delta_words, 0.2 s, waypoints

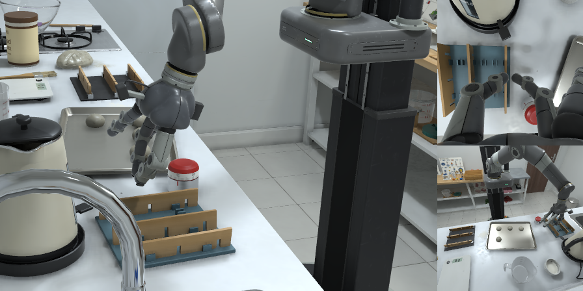R -118 549 1212, -34 94 -4, -35 -8 93, 6, tips 0 -16 176, 30 125 157, 0 13 178, -30 125 157. Camera 643, 2 38 93, 100 -4 0

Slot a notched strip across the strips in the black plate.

R down 20 near 7 tipnear 1 ccw 1t500500500i500500500m500500500r500500500
